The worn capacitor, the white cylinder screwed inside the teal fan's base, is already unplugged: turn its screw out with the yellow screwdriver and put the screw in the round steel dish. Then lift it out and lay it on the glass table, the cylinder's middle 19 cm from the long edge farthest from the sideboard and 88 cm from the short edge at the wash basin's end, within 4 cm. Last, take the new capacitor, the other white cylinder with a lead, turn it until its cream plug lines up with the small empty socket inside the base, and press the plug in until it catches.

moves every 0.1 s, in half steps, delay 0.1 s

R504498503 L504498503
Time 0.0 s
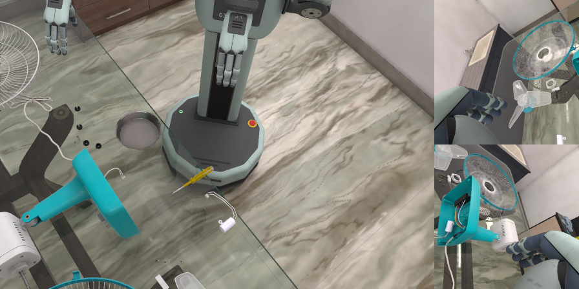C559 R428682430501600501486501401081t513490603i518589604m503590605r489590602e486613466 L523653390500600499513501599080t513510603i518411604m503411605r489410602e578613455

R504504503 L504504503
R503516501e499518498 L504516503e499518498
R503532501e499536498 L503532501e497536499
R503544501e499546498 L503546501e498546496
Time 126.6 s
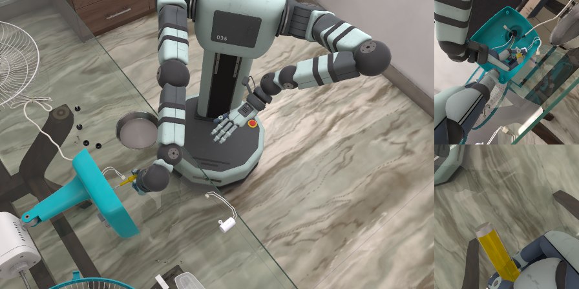C559 R466767378435541564528591470000t515535603i515542604m505539551r491536547e493707426 L539756412479596479569530566024t547413562i523378580m504374590r485379582e621673423

hold
hold
R496496506
R496496506494504496500
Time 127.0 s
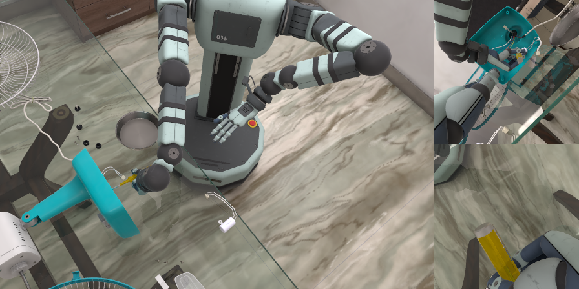C559 R466767378435541564528591470000t515535603i515542604m505539551r491536547e494707426 L539756413479596479569530566024t547413562i523378580m504374589r485379582e621673423

R496496504482506487500
R494494505472506480500
R494494505469506478500t501529484
R496494504469506478500
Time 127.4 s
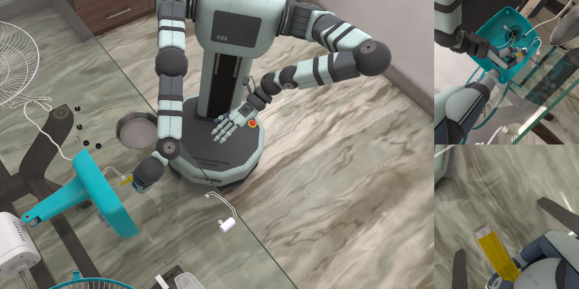C559 R466768378441556558536583457000t515535603i515542604m505539551r491536547e492696426 L539756413479595479569530566024t547413562i523378580m504374589r485379582e621673423

R495496503468506476500
R496496502466506477500
R496496502466506477500t502529483
R496496500468506476500
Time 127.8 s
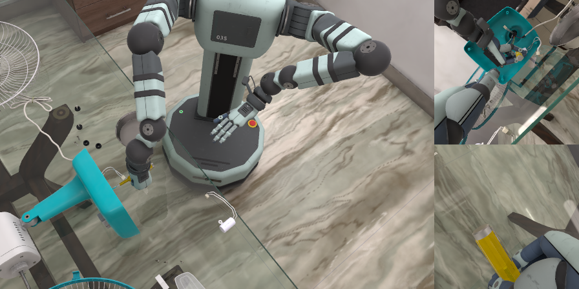C559 R467768378454577544546564438000t514535603i515542604m505539552r491536547e475679430 L539756413479596479569530566024t547413562i523378580m504374589r485379582e621673423

R496496502467506474500
R495496503468506476500
R495496503468506476500
R496498502468506476500
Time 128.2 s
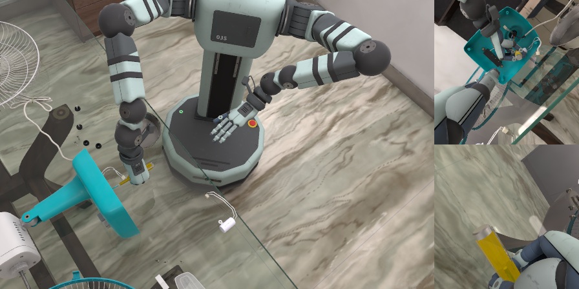C559 R468768378470592526554539425000t514535603i515542604m505539552r491536547e457674438 L539756413479596479569530566024t547413562i523378580m504374589r485379582e621673423

R496498502468506476500
R496498502468504476500
R496498502467504474500
R496498502467506474500 Lm500501500
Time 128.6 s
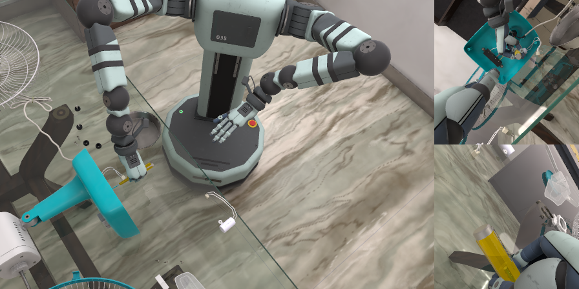C559 R468768377484599507555514418000t514535603i515542604m505539552r491536547e443675447 L539756413479596479569530566025t547413562i523378580m504374589r485379582e621673423

R496500502468506476500
R497500504468504476500
R497500504468504476500 Lm500495494
R499500503468504476500
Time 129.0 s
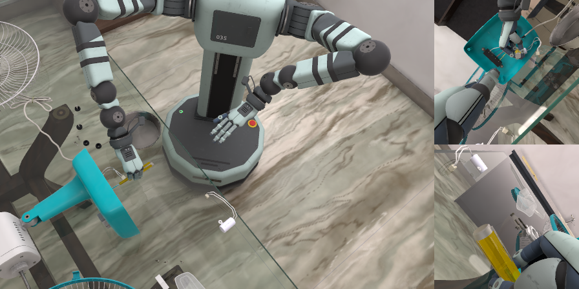C559 R469768376502599483553485416000t514535603i515542604m505539552r491536547e431682456 L539756413479596479569530566023t547413562i523378580m504377592r485379582e621673423

R499500503468504476500 Lm500495494
R499500503468504476500
R499500503468504476500
R501500502468504476500
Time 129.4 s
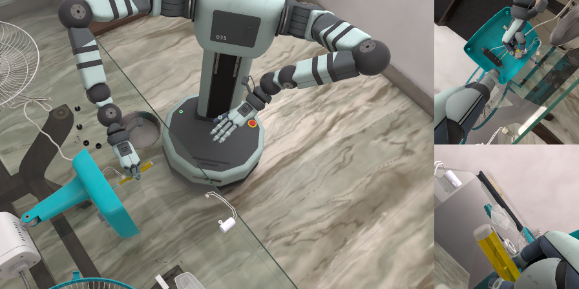C559 R470768376520589458544454423000t514535603i515542604m505539552r491536547e424692463 L539756413479596479569529566024t547413562i523378580m504374589r485379582e621673423

R501500502468504476500
R501500502475502481500
R501498502487500491500
hold
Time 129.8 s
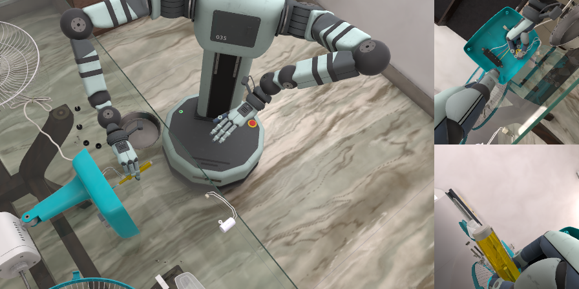C559 R470768375530575441534434433000t514535603i515542604m505539552r491536547e423703464 L539756413479596479569529566024t547413562i523378580m504374589r485379582e621673423

R503498501499500498500
hold
hold
R500498500t503529483
R499498498
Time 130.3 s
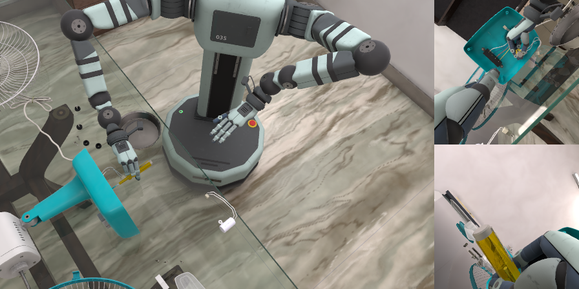C559 R470767375531574440533433434000t514535603i515542604m505539552r491536547e423704464 L539756413479596479569529566024t547413562i523378580m504374589r485379582e621673423

R496498497504500504500
R497498499518498513500
R497498499528496520500
R497500499531496522500
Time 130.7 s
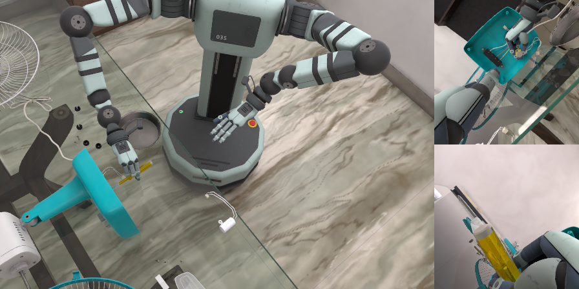C559 R470767375527580447538441429000t514535603i515542604m505539552r491536547e423701464 L539756413479596479569530566024t547413562i523378580m504374589r485379582e621673423

R497500499534496523500
R497498499535496525500
R497498499535496525500
R497500499534498523500t503529483
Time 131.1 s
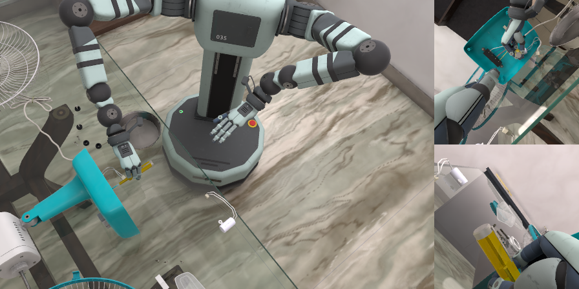C559 R470768376513594468549466420000t514535603i515542604m505539551r491536547e425690461 L539756413479596479569530566024t547413562i523378580m504374589r485379582e621673423

R496500500532498524500
R496500500532496524500
R496500500534496523500
R496498500535498525500 Lm500501500
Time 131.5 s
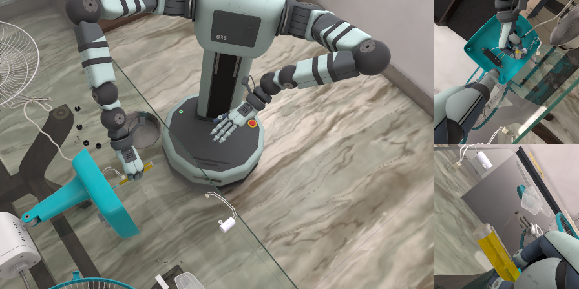C559 R469769376497599490555493416000t514535603i515542604m505539551r491536547e433680454 L539756413479596479569530566025t547413562i523378580m504374589r485379582e621673423

R496500500535498525500
R496500500535496525500
R496500502534496523500 Lm500495494
R495500503532498524500
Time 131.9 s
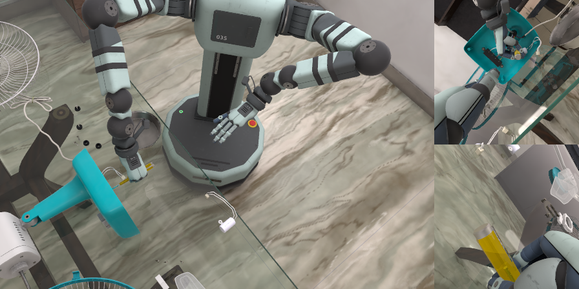C559 R468768377479597514556523420000t515535603i515542604m505539551r491536547e446674445 L539756413479596479569530566023t547413562i523378580m504377592r485379582e621673423

R494500501532498524500 Lm500495494
R496500500533498526500
R496500502535498525500
R495500503534498523500
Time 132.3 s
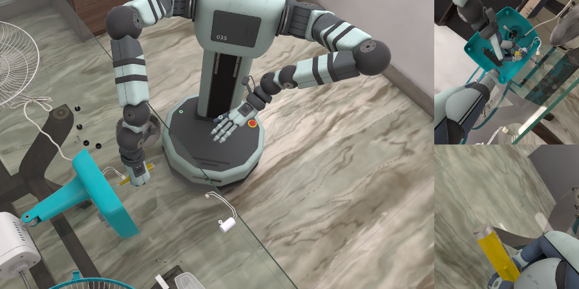C559 R468768378462586534551550430000t515535603i515542604m505539551r491536547e462673436 L539756413479596479569530566024t547413562i523378580m504374589r485379582e621673423

R493500504532496524500
R493500504533496526500
R494500501533498526500
R494500501532498524500
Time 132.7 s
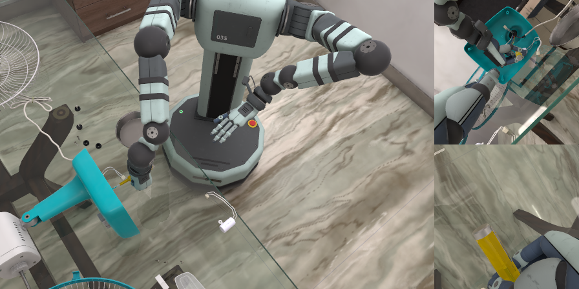C559 R467768378448568551542573446000t515535603i515542604m505539551r491536547e480681429 L539756413479596479569530566024t547413562i523378580m504374589r485379582e621673423

R495500503532496524500
R495500503531496522500
R495498503521498516500e513578498
R494498505514498511500t501529483
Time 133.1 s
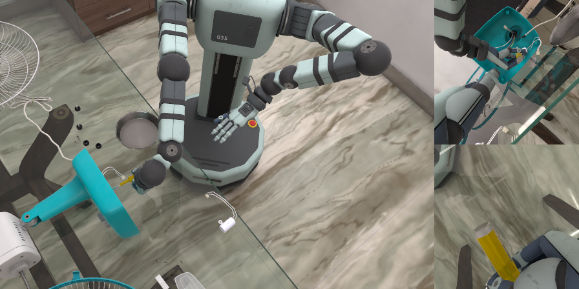C559 R466767378438549562532587463000t515535603i515542604m505539551r491536547e493701426 L540756413479596479569530566024t547413562i523378580m504374589r485379582e621673423

R495496507508500507500
hold
hold
hold
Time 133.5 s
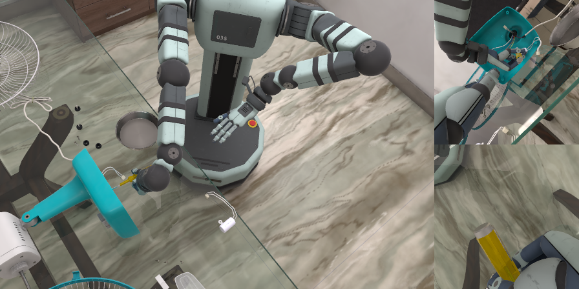C559 R466767378435541564527591470000t515535603i515542604m505539551r491536547e494707426 L539756413479596479569530566024t547413562i523378580m504374589r485379582e621673423

hold
R497496508499502498500
R496496506488504490500
R496496504476504483500
R496496504470504479500
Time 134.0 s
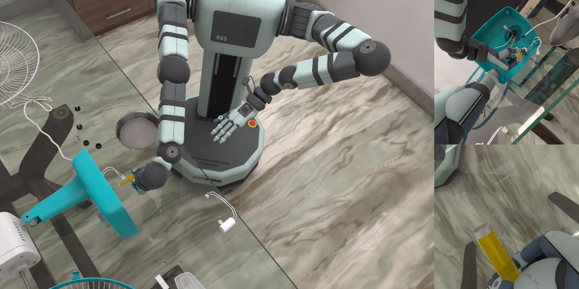C559 R466767378437545563530589466000t515535603i515542604m505539551r491536547e494703426 L539756412479596479569530566024t547413562i523378580m504374589r485379582e621673423

R496496504466504477500
R497498504468506476500
R496496502468506476500
R496498500468506476500
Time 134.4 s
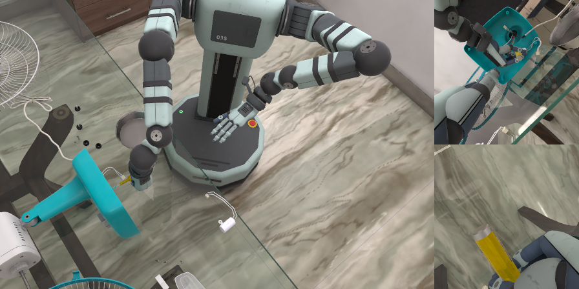C559 R467768379449570550543571445000t514535603i515542604m505539552r491536547e482683428 L539756413479596479569530566024t547413562i523378580m504374589r485379582e621673423

R496498500468506476500 Lm500501500
R496498502468506476500
R496498502468506476500
R496498502468504476500 Lm500495494
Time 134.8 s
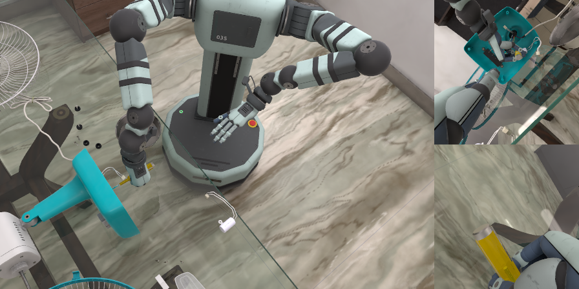C559 R468768378464587533551548429000t514535603i515542604m505539552r491536547e465674435 L539756413479596479569530566023t547413562i523378580m504376592r485379582e621673423

R496500502468504476500
R496500502468506476500 Lm500495494
R496500502467506474500
R496500502468504476500
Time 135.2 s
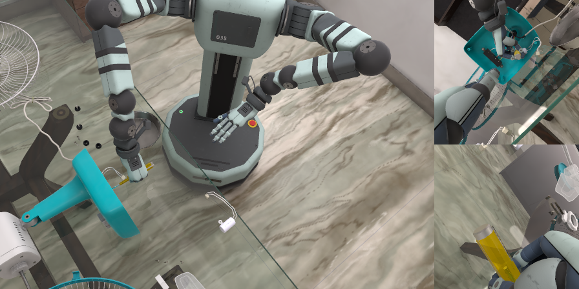C559 R468768377480597512555521419000t514535603i515542604m505539552r491536547e449673443 L539756413479596479569530566024t547413562i523378580m504374589r485379582e621673423

R496500502468504476500
R497500504470504475500
R497502504470504475500
R496502502468504476500
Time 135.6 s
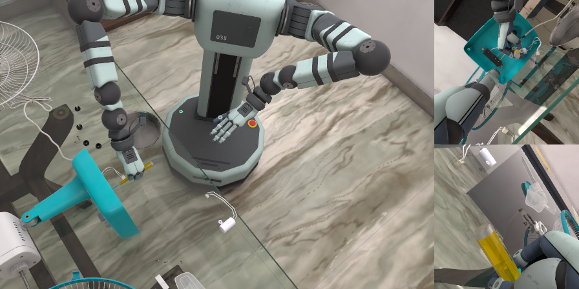C559 R469768377496600492554495416000t514535603i515542604m505539552r491536547e435678453 L539756413479596479569530566024t547413562i523378580m504374589r485379582e621673423

R499502503468504476500t503529483
R499502503469504478500
R499502503469504478500
R499502503468504476500
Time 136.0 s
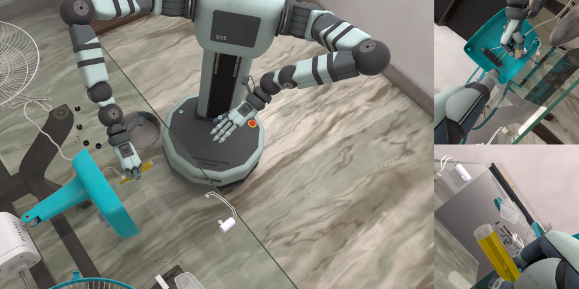C559 R470768376514593466547464420000t514535603i515542604m505539552r491536547e427687460 L539756413479596479569530566024t547413562i523378580m504374589r485379582e621673423

R499500503468502476500
R501500502468502476500
R503500501469502478500
R502500504479502486500
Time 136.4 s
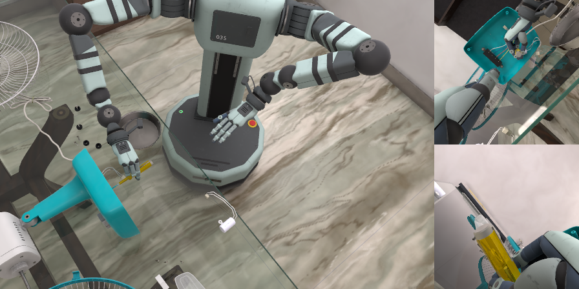C559 R470767375528579445537439430000t514535603i515542604m505539552r491536547e423699464 L539756413479596479569530566024t547413562i523378580m504374589r485379582e621673423

hold
R503498501498500496500i505475484
hold
hold
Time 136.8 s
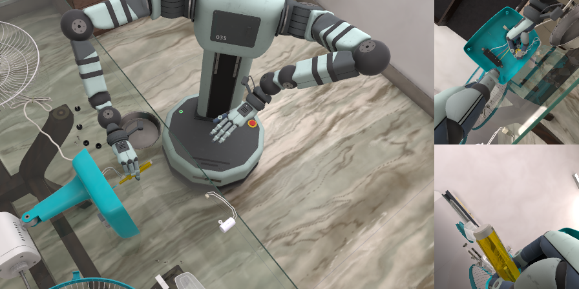C559 R470767375531574440533433434000t514535603i515542604m505539552r491536547e423704463 L539756413479596479569529566024t547413562i523378580m504374589r485379582e621673423

hold
R500500500
R496500497501500502500
R494498496512498510500
R495498498525496519500
R496500500531496522500 Lm500501500
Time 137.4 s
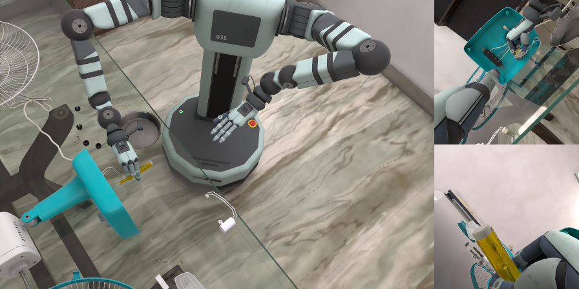C559 R470767375529577443535436432000t514535603i515542604m505539551r491536547e423702463 L539756413479596479569530566024t547413562i523378580m504374589r485379582e621673423

R497500499534498523500t503529483
R496500497534498523500
R495498498534496523500 Lm500495494
R496500500534496523500
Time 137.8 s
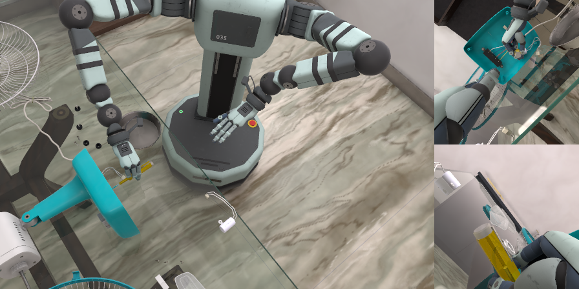C559 R470768376517591462546459421000t514535603i515542604m505539551r491536547e425690461 L539756413479596479569530566023t547413562i523378580m504377592r485379582e621673423

R496500500532496524500
R496500500533496526500
R496500500535498525500
R496500500534498523500
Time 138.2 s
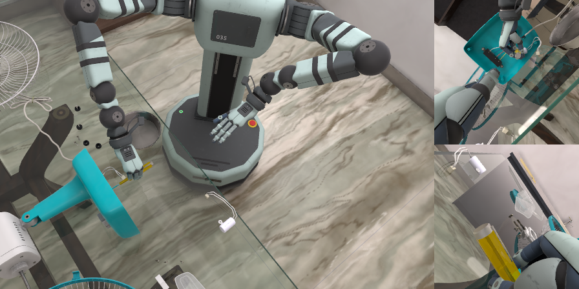C559 R469768376501599485554486417000t514535603i515542604m505539551r491536547e433680455 L539756413479596479569530566024t547413562i523378580m504374589r485379582e621673423

R496500500534496523500
R496500500535496525500
R496500500533498526500
R496500500532498524500
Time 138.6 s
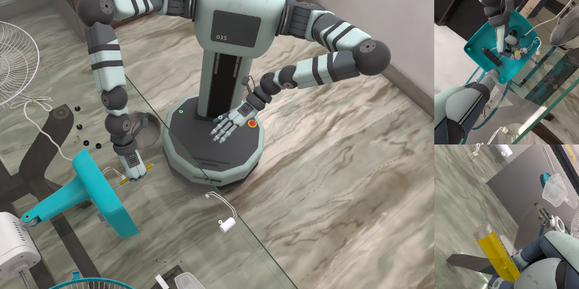C559 R468768377484598508556516419000t514535603i515542604m505539551r491536547e445673446 L539756413479596479569530566024t547413562i523378580m504374589r485379582e621673423

R495502503534498523500
R495502503535496525500 Lm500501500
R494500501533496526500
R494500501532498524500 Lm500497496
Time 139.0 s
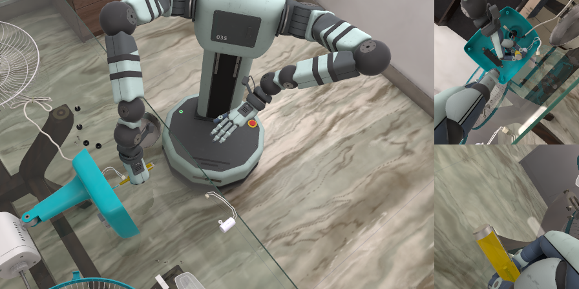C559 R468768378469591527553540426000t514535603i515542604m505539551r491536547e460672437 L539756413479596479569530566024t547413562i523378580m504374589r485379582e621673423

R495500503534498523500
R495502503534498523500
R494502501532496524500
R493500504532496524500
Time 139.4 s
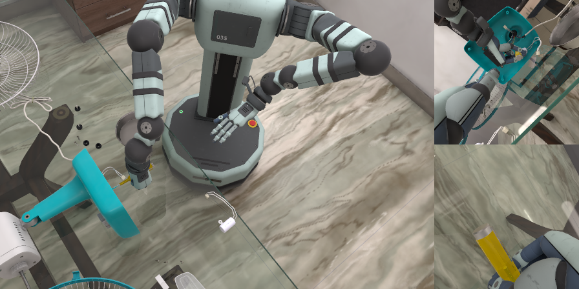C559 R467768378453576546546565440000t514535603i515542604m505539551r491536547e478679429 L539756413479596479569530566024t547413562i523378580m504374590r485379582e621673423

R493498504533496526500
R495500503532498524500
R496500502531498522500e524616499
R496498504521498516500
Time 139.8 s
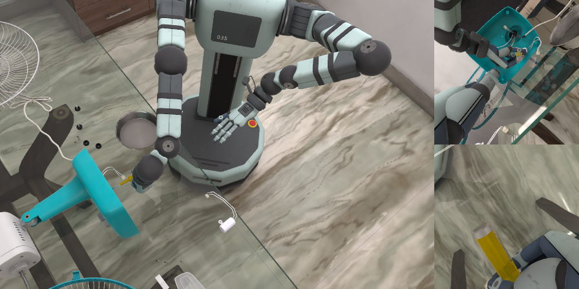C559 R466767379440554559535584458000t515535603i515542604m505539551r491536547e492697426 L539756413479595479569530566024t547413562i523378580m504374589r485379582e621673423

R495498507509498509500
hold
hold
hold
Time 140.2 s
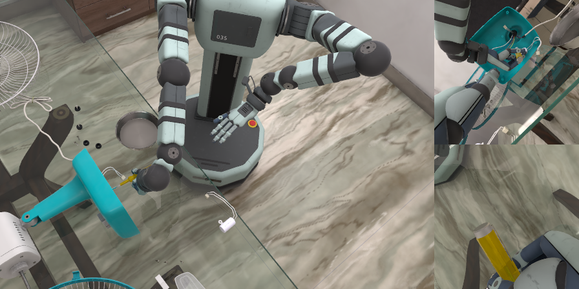C559 R466767378435541564527591469000t515535603i515542604m505539551r491536547e494706426 L539756413479596479569530566024t547413562i523378580m504374589r485379582e621673423

R496498506
R496496506499502498500
R496496506488502490500
R496498506476504483500
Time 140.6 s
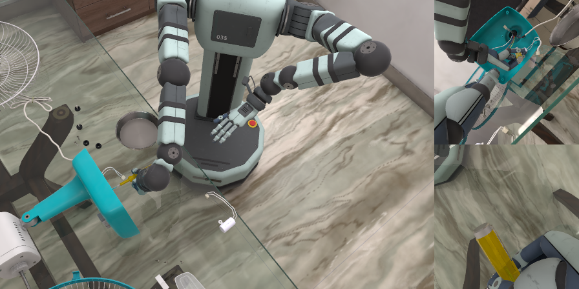C559 R466767379435541564527591469000t515535603i515542604m505539551r491536547e494706426 L539756413479596479569530566024t547413562i523378580m504374589r485379582e621673423

R496496504470506479500
R497496504469506478500 Lm500501500
R497496504468504476500t502529483
R496496502467504474500 Lm500497496
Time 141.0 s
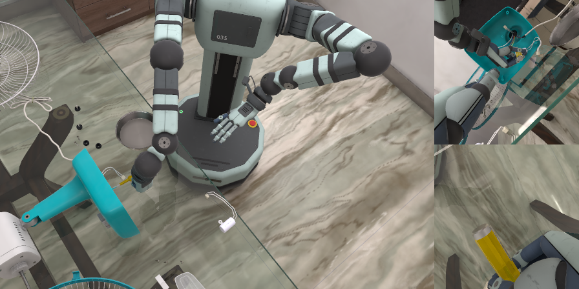C559 R466768379444561556538579452000t514535603i515542604m505539551r491536547e487687427 L539756413479596479569530566024t547413562i523378580m504374590r485379582e621673423

R498498501467506474500
R498498501468506476500
R496498502468506476500
R496498502468504476500
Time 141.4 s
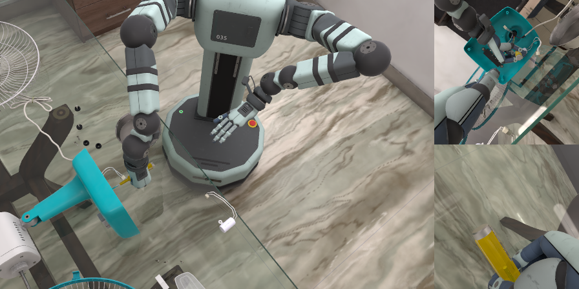C559 R467768378458582540549557434000t514535603i515542604m505539552r491536547e469675433 L539756413479596479569530566024t547413562i523378580m504374589r485379582e621673423

R496498502468504476500
R496498502468506476500
R496500502468506476500
R496500502468504476500
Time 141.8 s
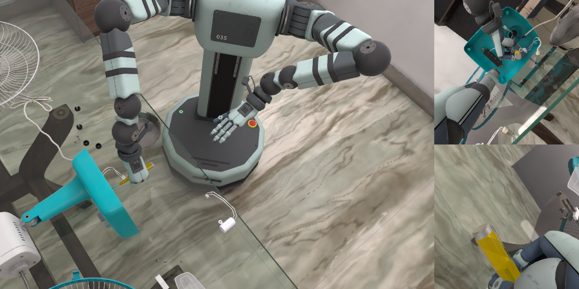C559 R468768378474595520554531422000t514535603i515542604m505539552r491536547e453672441 L539756413479596479569530566024t547413562i523378580m504374589r485379582e621673423

R496500502468504476500
R496500502468504476500
R497502504470504475500
R497502504471504477500
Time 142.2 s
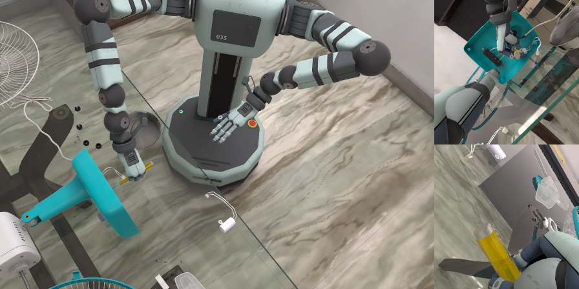C559 R469768377489599500555506417000t514535603i515542604m505539552r491536547e439675450 L539756413479596479569530566024t547413562i523378580m504374589r485379582e621673423

R498502501469504478500
R498502501468504476500
R499502503468504476500
R499502503468504476500
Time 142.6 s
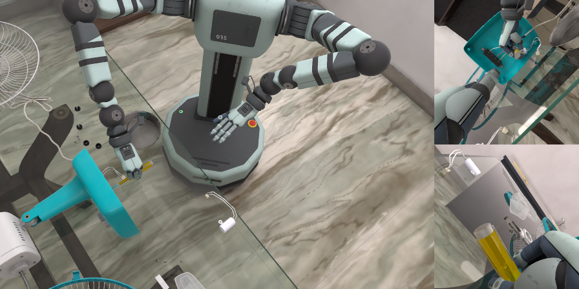C559 R470768376508596475550474418000t514535603i515542604m505539552r491536547e429683458 L539756413479596479569530566024t547413562i523378580m504374589r485379582e621673423

R499502503469502478500
R500502504469502478500 Lm500501500
R502502504468504476500
R501500502471504477500 Lm500497496
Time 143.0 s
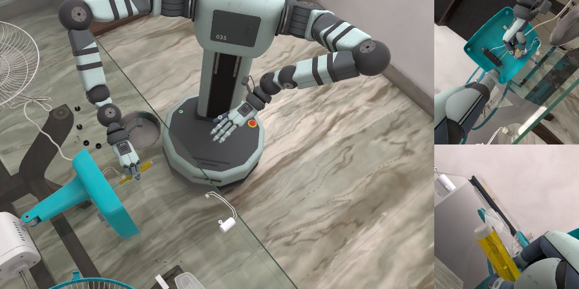C559 R470767375523585453541448425000t514536603i515542604m505539552r491536547e424695462 L539756413479596479569530566024t547413562i523378580m504374590r485379582e621673423

R501500502479502486500
R501500502490500494500
hold
hold
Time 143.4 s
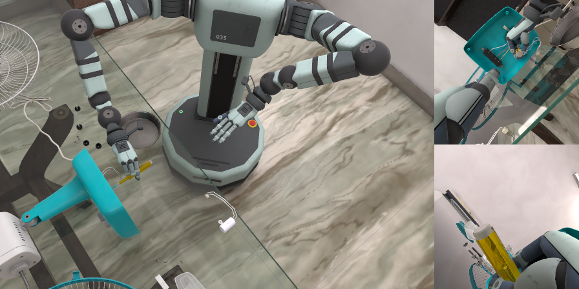C559 R470767375530574440533433434000t514535603i515542604m505539552r491536547e424703463 L539756413479596479569530566024t547413562i523378580m504374589r485379582e621673423

hold
R500498500
R497498499503500501500
R496498497513498507500
R499500498524496517500
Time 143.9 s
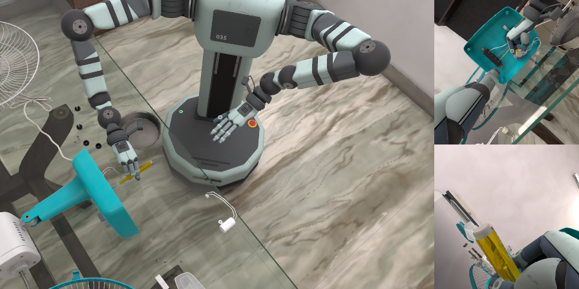C559 R470767375531574441533433433000t514535603i515542604m505539552r491536547e424703463 L539756413479596479569530566024t547413562i523378580m504374589r485379582e621673423

R499500498531496522500
R497500499532496524500
R496498500532496524500
R497498499534496523500
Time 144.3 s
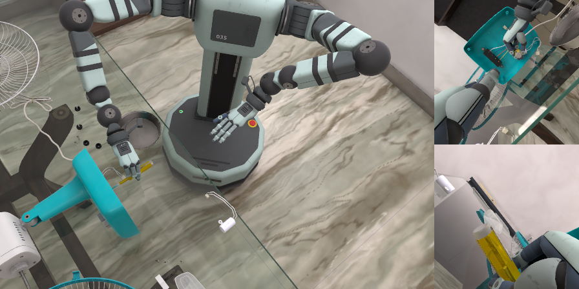C559 R470768375520588457544453424000t514535603i515542604m505539551r491536547e425692461 L539756413479596479569530566024t547413562i523378580m504374589r485379582e621673423

R497500499534498523500
R497500499535496525500
R496500500535496525500
R496498500535496525500
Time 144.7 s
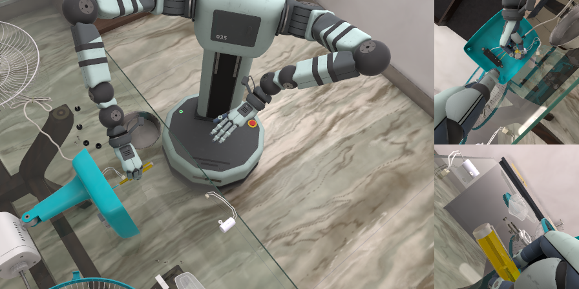C559 R470768376505598479552479417000t514535603i515542604m505539551r491536547e431681456 L539756413479596479569530566024t547413562i523378580m504374589r485379582e621673423

R496500502532498524500
R496500500532498524500 Lm500501500
R496500500534496523500
R496498500535496525500 Lm500497496
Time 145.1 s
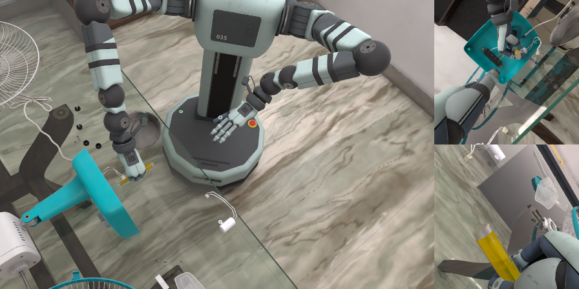C559 R469769377488599502555508417000t514535603i515542604m505539551r491536547e443673448 L539756413479596479569530566024t547413562i523378580m504374590r485379582e621673423

R495500503535498525500
R495500503532498524500
R495500503532496524500
R494500501535496525500
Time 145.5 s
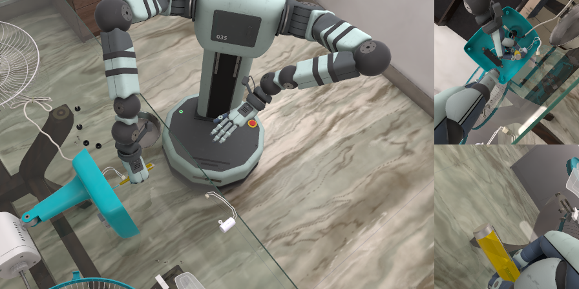C559 R468768378471593524554537424000t514535603i515542604m505539551r491536547e457671439 L539756413479596479569530566024t547413562i523378580m504374589r485379582e621673423

R496500500535498525500
R494502501532498524500
R495502503532498524500
R493500504532498524500
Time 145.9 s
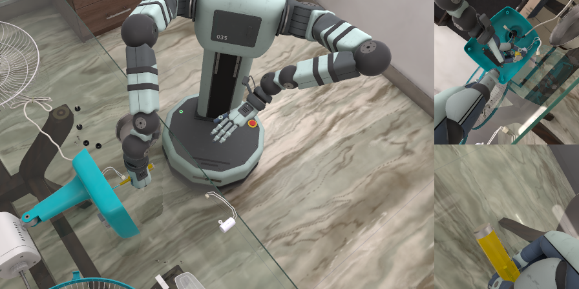C559 R467768378455578543547562437000t514535603i515542604m505539551r491536547e474676431 L539756413479596479569530566024t547413562i523378580m504374589r485379582e621673423

R493500504534498523500
R493500504535496525500
R494500501533496526500
R495498503529496523500
